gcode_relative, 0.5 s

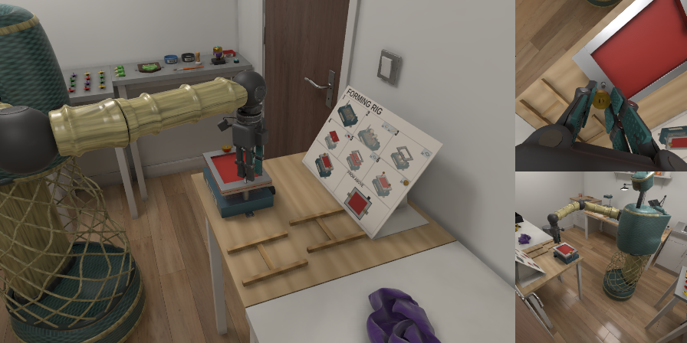R 838 -87 145, 0 0 -100, 37 93 0, 25. Base. Camera 1048 -918 706, -18 81 -55, 98 22 0

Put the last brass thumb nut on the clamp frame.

G91 G1 X-2.9 Y0.0 Z-2.0 A0.1 B-0.3 C0.4 S0.0
